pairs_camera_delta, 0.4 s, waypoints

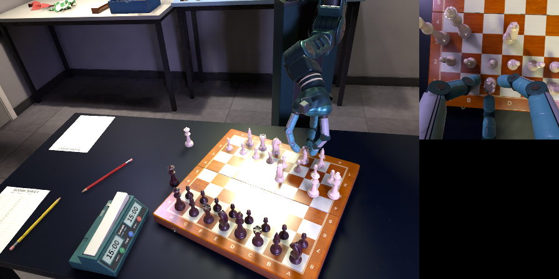R 256 21 852, -7 96 27, -50 -27 82, 30, tips 0 -23 153, 20 12 153, -20 12 152. Camera 631, -10 -79 -60

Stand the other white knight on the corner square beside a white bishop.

position x=-8 y=-20 z=-19 rotation rx=-0.2 ry=-5.2 rz=-1.8 grip=+9 thumb thumb_x=+0 thumb_y=-5 thumb_z=+0 index index_x=+5 index_y=+2 index_z=+0 middle middle_x=-4 middle_y=+2 middle_z=+1
